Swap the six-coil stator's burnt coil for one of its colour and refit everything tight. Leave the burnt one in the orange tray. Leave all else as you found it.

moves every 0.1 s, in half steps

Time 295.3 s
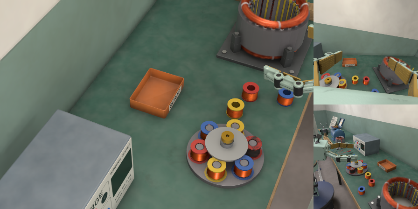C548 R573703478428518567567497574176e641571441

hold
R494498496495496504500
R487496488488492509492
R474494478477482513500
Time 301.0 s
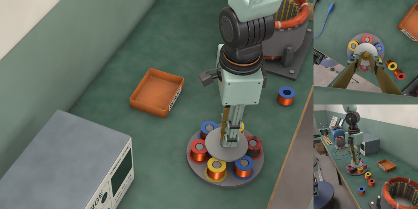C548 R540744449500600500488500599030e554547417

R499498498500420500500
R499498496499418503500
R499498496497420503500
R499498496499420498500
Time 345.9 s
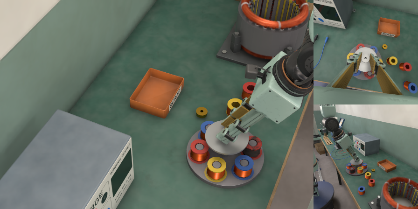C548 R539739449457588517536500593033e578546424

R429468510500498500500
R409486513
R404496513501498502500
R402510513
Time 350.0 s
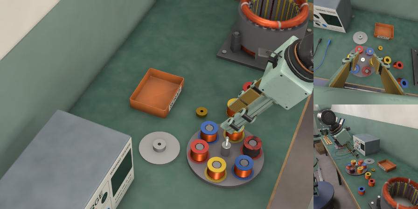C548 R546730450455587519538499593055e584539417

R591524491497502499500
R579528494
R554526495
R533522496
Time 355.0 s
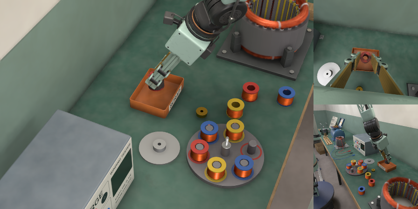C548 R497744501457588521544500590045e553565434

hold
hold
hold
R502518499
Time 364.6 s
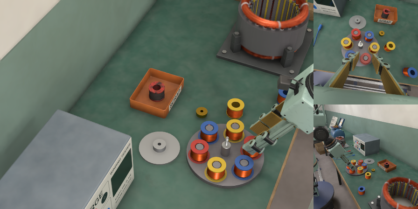C548 R557747450456588519539500592055e594555434

R441450503499496498503
R419456505499496498505
R404470506
R401480505501498502503
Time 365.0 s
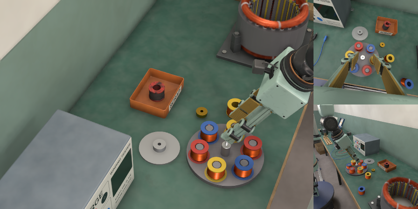C548 R542738451457589517537500593060e580546424

R400490506501496502500
R400498506501496502500
R401504505501496502500
R401510505501496504500
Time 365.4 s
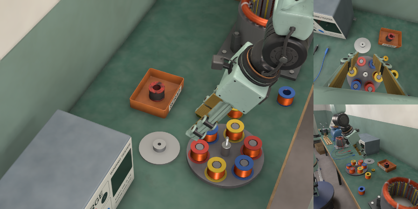C548 R520737453457589516535500594063e563546419

R408516505
R420520504501498502500
R444516504
R465514503
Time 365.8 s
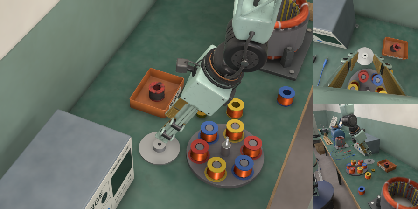C548 R503741453457589515533500594063e550550418

R485508501
R496502500
hold
hold
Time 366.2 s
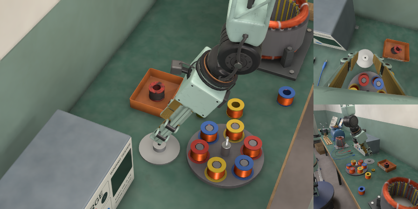C548 R501741454456589516533500594063e548551419

R495518504501500502497
R489534506501500502495
R486550508
R487554505500500500500
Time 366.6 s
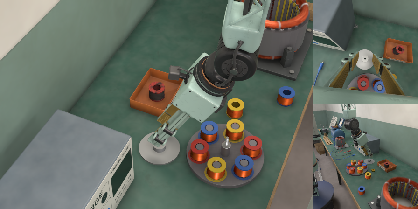C548 R499748455456588516533500594058e545557423

R491552504
R496542501
R502530499
R502524499500500500500
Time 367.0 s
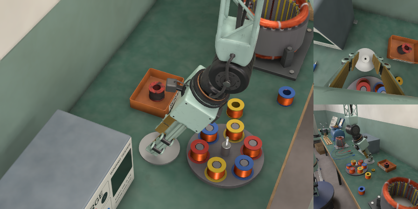C548 R498757455456588516533500594058e542565429

R500514500
R500504500
hold
R500500500500500500464
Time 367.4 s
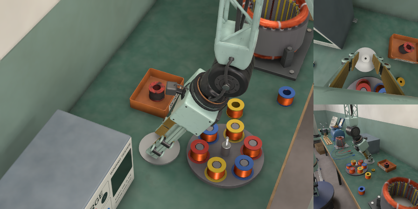C548 R498759455456588515533500594058e541567431

hold
hold
hold
hold
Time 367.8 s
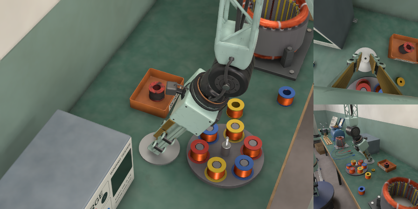C548 R498759455456588515533500594033e541567431

hold
hold
hold
R502482499
R504462500
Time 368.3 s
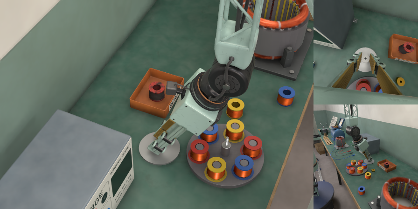C548 R498759455456588515533500594033e542566430

R512436498
R523422498500502500500
R545420494
R563430491
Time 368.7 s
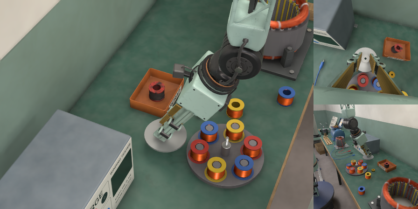C548 R503743454456588516534499594033e550552421

R577448490498502501500
R586462489
R592474489
R593486486499502498500
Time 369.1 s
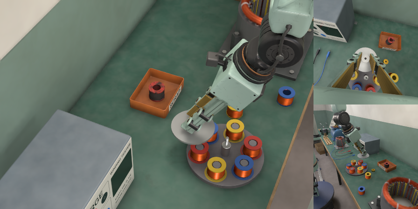C548 R521733452455588517535500594033e566543417

R591502487
R583514488
R561522492
R537522495
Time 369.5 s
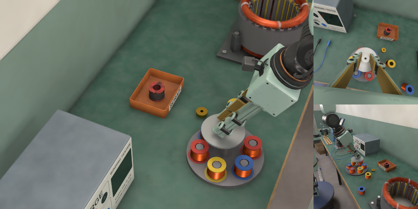C548 R538735449455588517536500593033e579544421

R516516498
R506506500499502498500
hold
hold
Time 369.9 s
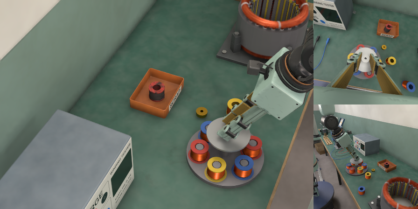C548 R540737449456588517536500593033e580545423

R500506500
R498514501
R498520501
R500520500
